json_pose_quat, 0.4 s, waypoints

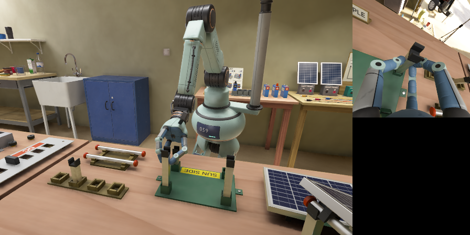R 605 106 114, 84 24 -48, 27 -96 -1, 13, tips 0 -23 147, 9 7 143, -6 7 143. Base. Camera 1002 410 416, -79 -52 -32, -56 83 1
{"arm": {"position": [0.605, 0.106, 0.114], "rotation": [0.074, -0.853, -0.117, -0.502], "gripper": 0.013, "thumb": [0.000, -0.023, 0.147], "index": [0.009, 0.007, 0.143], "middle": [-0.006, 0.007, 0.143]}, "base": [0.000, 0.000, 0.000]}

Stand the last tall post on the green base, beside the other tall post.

{"arm": {"position": [0.605, 0.106, 0.112], "gripper": 0.012, "thumb": [0.000, -0.024, 0.147], "index": [0.010, 0.007, 0.143], "middle": [-0.007, 0.007, 0.143]}}
